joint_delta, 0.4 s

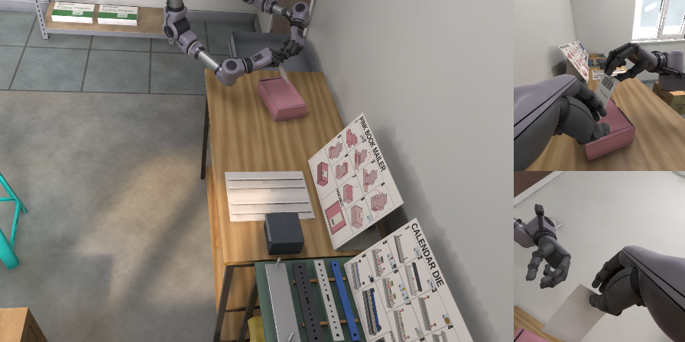R joints -6 -3 82 -75 61 68, 446 -25 1007, 47 74 -47, 25 40 88, 10, tips 15 34 124, 22 59 125, 5 60 125, -11 40 66, -27 38 60. L joints -3 13 95 -111 71 145, 400 89 970, -19 -57 -80, -80 56 -21, 11, tips 15 -34 124, 22 -60 125, 5 -60 125, -11 -40 66, -27 -38 60. Torso joints 577. Base. Camera 1165 -1452 2039, -30 61 -73, 81 57 14

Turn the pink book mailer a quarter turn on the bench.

R500500500500500500501t500500500i500500500m500500500r500500499l500500500 L500500500500500500501t500501500i500500500m500499500r500500500l500500500 B500500500
